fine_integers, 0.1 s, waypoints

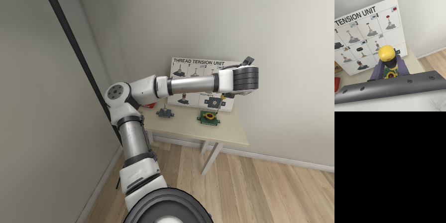R 716 -265 222, 77 -29 -57, -35 -94 0, 33. Base. Head 1 42. Camera 253 2 495, 74 2 -67, 2 -100 0
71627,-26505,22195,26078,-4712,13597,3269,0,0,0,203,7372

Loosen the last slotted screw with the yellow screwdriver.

71530,-26499,21895,26026,-4820,13570,34,-33,-28,-3,172,7378
